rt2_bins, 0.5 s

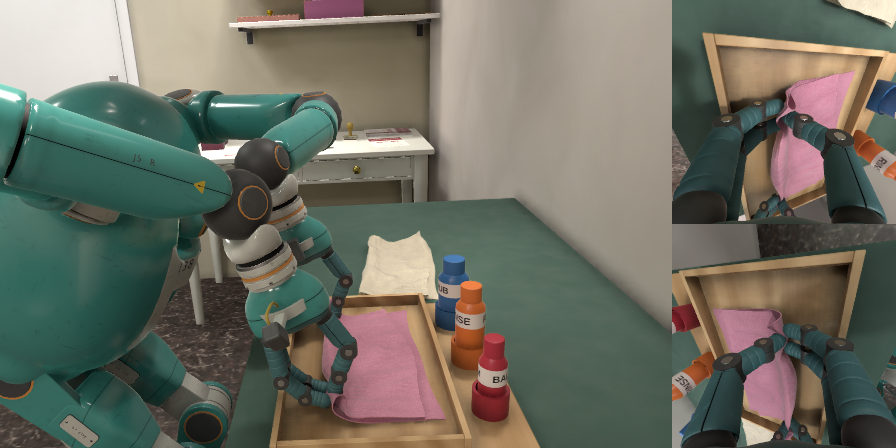R 393 -406 823, 35 0 -94, -94 -1 -35, 0, tips 0 -7 144, 12 7 145, -12 7 145. L 394 -217 822, 35 0 -94, 94 0 35, 0, tips 0 6 144, 12 -8 146, -12 -8 145. Base. Camera 419 -942 1196, -1 95 -32, 100 0 -4

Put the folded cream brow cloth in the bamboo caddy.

0 128 128 129 128 128 128 195 128 114 130 128 142 130 128 142 129 128 128 129 128 128 128 195 128 144 130 128 115 130 128 114 129 128 128 128
